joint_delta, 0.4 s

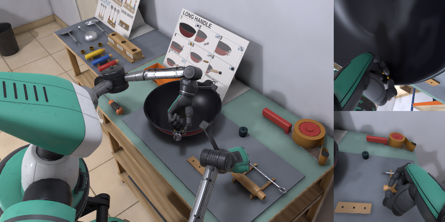R joints 96 29 -67 94 70 -67 57, 606 44 115, -16 41 -90, 96 26 -6, 2, tips 18 35 107, 19 59 108, 6 44 74, -10 40 66, -22 39 59. L joints 77 62 -49 95 117 -108 140, 487 218 88, -11 -92 -38, 48 -39 79, 5, tips 19 -33 106, 18 -61 108, 7 -43 70, -10 -41 62, -21 -40 56. Torso joints 108. Base. Camera 424 -585 952, 1 73 -68, 99 -9 -8

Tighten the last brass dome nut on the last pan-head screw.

R502571452594315594384501t500500500i500500500m500500500r500500499l500500500 L500500500500500500500501t500500500i499500500m500500500r500499499l500500500 B500500500
